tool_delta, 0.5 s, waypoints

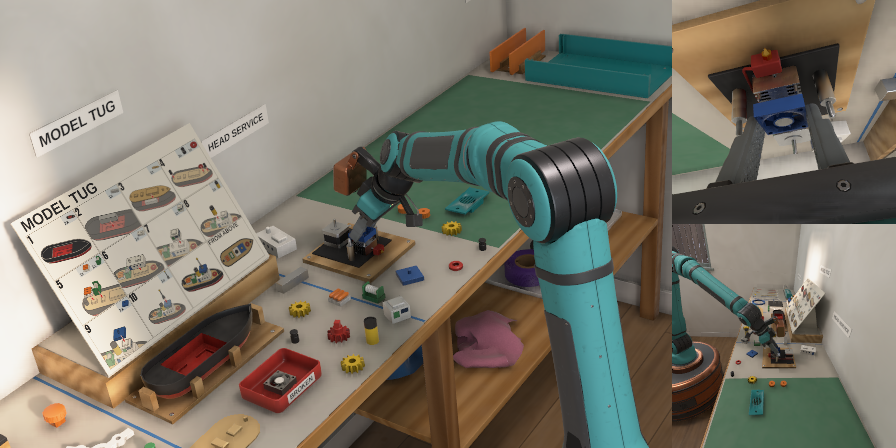R -67 988 1721, -45 83 34, -60 0 -80, 39. Camera 1051, -6 49 87, 99 12 0

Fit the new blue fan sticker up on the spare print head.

R503500506500500500495
